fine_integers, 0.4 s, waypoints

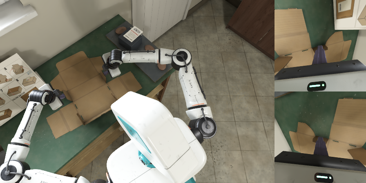R 608 -39 69, 32 22 -92, -95 5 -32, 0. L 599 242 69, 33 -19 -92, 94 10 32, 0. Base. Camera 52 79 1052, 33 -21 -92, -51 -86 1
60831,-3867,6920,-19320,19532,-1078,0,59929,24208,6910,18767,20158,1212,0,0,0,0

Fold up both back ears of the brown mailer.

61162,592,4920,-20322,20062,231,47,60456,19236,4910,19728,20728,-94,1,-2,1,0
